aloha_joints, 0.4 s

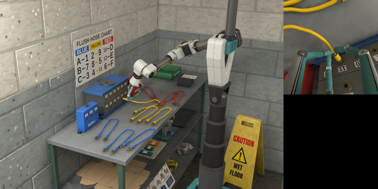R joints 69 21 -99 91 46 -75 43, 656 -23 54, 37 -8 -93, 74 63 24, 2, tips 0 0 197, 12 9 198, -6 -3 196. Torso joints 499. Base. Camera -649 1847 1027, 50 -78 -38, -84 -54 1
[1.210, 0.359, -1.723, 1.589, 0.810, -1.314, 0.744, 0.01, 0.000, 0.000, 0.197, 0.012, 0.009, 0.198, -0.006, -0.003, 0.196, 0.499, 0.000, 0.000, 0.000]

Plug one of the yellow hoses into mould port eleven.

[1.210, 0.344, -1.723, 1.554, 0.807, -1.301, 0.730, 0.34, 0.000, 0.033, 0.178, -0.033, -0.019, 0.171, 0.033, -0.019, 0.172, 0.499, 0.000, 0.000, 0.000]
